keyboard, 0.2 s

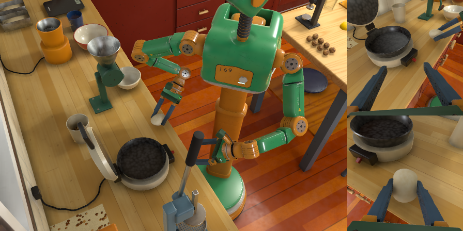R -65 1154 921, -48 63 -61, -79 0 62, 46. L 78 1081 706, -79 54 30, 36 0 93, 80. Camera 1202, 0 77 63, 100 0 0

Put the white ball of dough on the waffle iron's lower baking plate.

R> a10 r21 s21 k4 e3 j4 x1
